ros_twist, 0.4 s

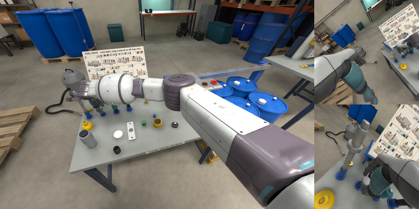R 862 223 76, -1 0 -100, 100 3 -1, 37, tips 22 27 154, 34 84 155, 9 86 155. L 635 544 434, 1 0 -100, -100 -1 -1, 119, tips 21 14 152, 30 -130 154, 6 -130 154. Base. Head -14 44. Camera 219 -20 646, 70 -18 -69, -24 -97 0

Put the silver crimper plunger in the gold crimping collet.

right_twist: {linear: {x: 0.000, y: 0.000, z: 0.000}, angular: {x: 0.00, y: 0.00, z: 0.00}}
right_gripper: {position: 0.021}
right_thumb: {thumb_x: 0.000, thumb_y: 0.014, thumb_z: 0.000}
right_index: {index_x: 0.000, index_y: -0.022, index_z: 0.000}
right_middle: {middle_x: 0.000, middle_y: -0.016, middle_z: 0.000}
left_twist: {linear: {x: 0.000, y: 0.000, z: 0.000}, angular: {x: 0.00, y: 0.00, z: 0.00}}
left_gripper: {position: 0.119}
left_thumb: {thumb_x: 0.000, thumb_y: 0.000, thumb_z: 0.000}
left_index: {index_x: 0.000, index_y: 0.000, index_z: 0.000}
left_middle: {middle_x: 0.000, middle_y: 0.000, middle_z: 0.000}
cmd_vel: {linear: {x: 0.000, y: 0.000}, angular: {z: 0.000}}
head: {pan: 0.00, tilt: 0.00}
